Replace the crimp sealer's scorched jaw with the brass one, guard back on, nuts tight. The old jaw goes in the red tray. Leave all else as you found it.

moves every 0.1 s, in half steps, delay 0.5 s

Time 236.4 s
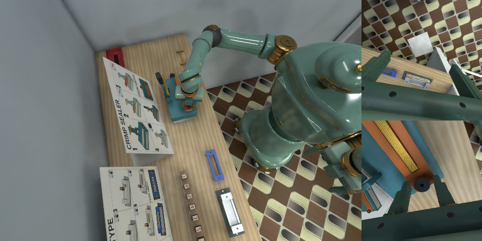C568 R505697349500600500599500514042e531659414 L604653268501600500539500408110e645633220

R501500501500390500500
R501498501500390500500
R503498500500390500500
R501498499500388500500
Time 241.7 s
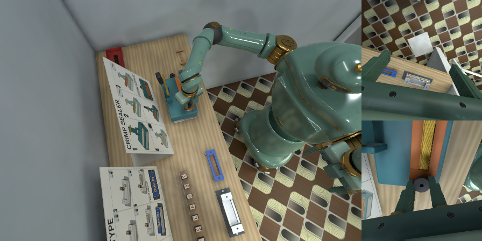C568 R505698349500600500592500538026e532658414 L604653268501600500539500408110e645633220

hold
hold
hold
R501498499500500500516
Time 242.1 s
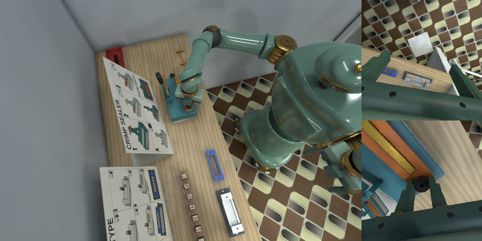C568 R505698349500600500590500457026e531662413 L604653268501600500539500408110e645633220

hold
R500498500
hold
R501498501500474500500
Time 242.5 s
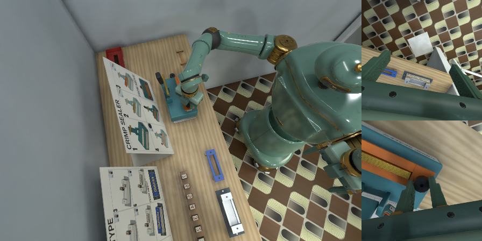C568 R505698349500600500580500440026e531663413 L604653268501600500539500408110e645633220

R501498501500428500500
R500498500500396500500
R501500499500388500500
R503500500500388500500
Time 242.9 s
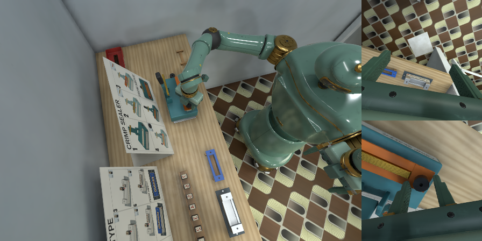C568 R505698348500600500580500440042e531663413 L604653268501600500539500408110e645633220

R501498501500388500500
R501498501500388500500
R501498501500388500500
R501498501500388500500
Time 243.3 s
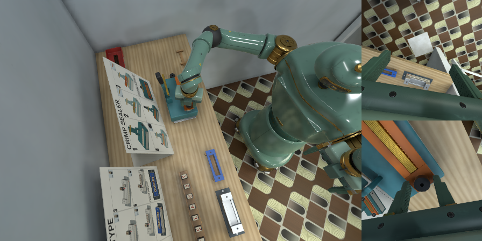C568 R505698348500600500600500493042e531660413 L604653268501600500539500408110e645633220

R501498501500388500500
R500498500500388500500
R500498500501388499500
R501498499501388499500
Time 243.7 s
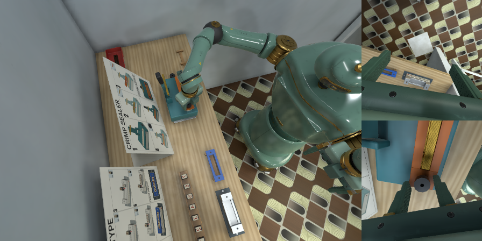C568 R505698349500600500562500578042e532655414 L604653268501600500539500408110e645633220

R503498500500386500500
R501498501499388499500
R501498501499388499500
R500498500500388500500
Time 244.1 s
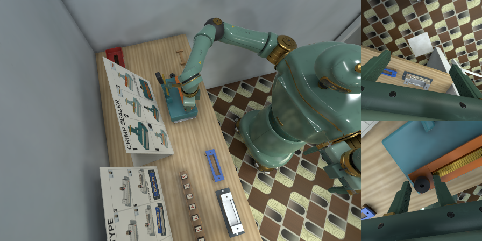C568 R505698349500600500493500600042e533652415 L604653268501600500539500408110e645633220

R501500501500388500500
R501498501499388499500
R501498501500388500500
R500498500500386500500
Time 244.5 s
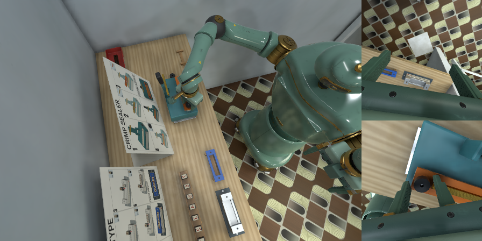C568 R505697348500600500414500551042e534648414 L604653268501600500539500408110e645633220

R501498499500388500500
R501500501500414500500
R501498501500458500500
hold
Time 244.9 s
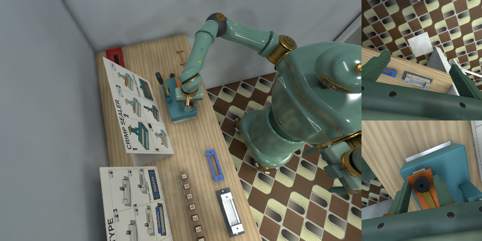C568 R505698349500600500405500468042e534646415 L604653268501600500539500408110e645633220

hold
hold
R501500501500500500460
R501500501500500500460
